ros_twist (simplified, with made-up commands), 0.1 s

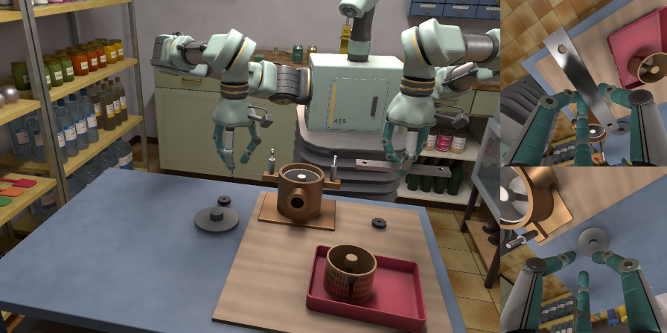R 440 -333 1049, 0 1 -100, 38 -93 -1, 31, tips 0 -23 147, 20 12 147, -20 12 147. L 501 18 1087, 0 1 -100, 99 -13 0, 14, tips 0 32 146, 5 -5 143, -4 -5 145. Base. Camera 1276 -262 1446, -90 -4 -44, -5 100 3

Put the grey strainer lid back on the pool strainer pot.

right_twist: {linear: {x: 0.022, y: -0.083, z: -0.188}, angular: {x: 0.00, y: 0.00, z: 0.00}}
right_gripper: {position: 0.031}
right_thumb: {thumb_x: 0.000, thumb_y: 0.000, thumb_z: 0.000}
right_index: {index_x: 0.000, index_y: 0.000, index_z: 0.000}
right_middle: {middle_x: 0.000, middle_y: 0.000, middle_z: 0.000}
left_twist: {linear: {x: 0.000, y: 0.000, z: 0.000}, angular: {x: 0.00, y: 0.00, z: 0.00}}
left_gripper: {position: 0.026}
left_thumb: {thumb_x: 0.000, thumb_y: 0.000, thumb_z: 0.000}
left_index: {index_x: 0.000, index_y: 0.000, index_z: 0.000}
left_middle: {middle_x: 0.000, middle_y: 0.000, middle_z: 0.000}
cmd_vel: {linear: {x: 0.000, y: 0.000}, angular: {z: 0.00}}
